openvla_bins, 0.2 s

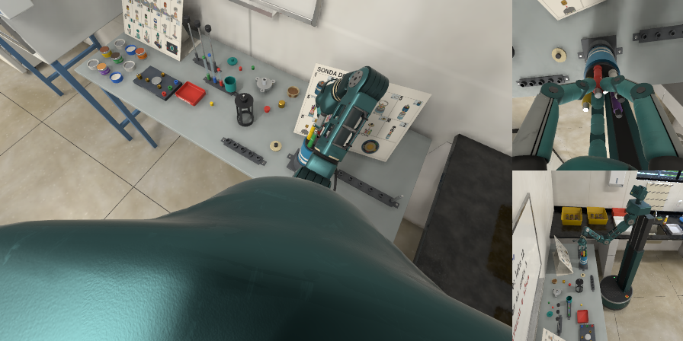R 219 -154 724, -1 40 91, 35 86 -38, 8, tips 0 -12 151, 11 6 151, -11 6 152. Base. Head 15 67. Camera 1688, 0 -40 -92

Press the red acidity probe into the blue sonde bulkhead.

128 127 127 128 130 132 15 128 122 130 135 132 131 121 132 131 128 128 128 128 128
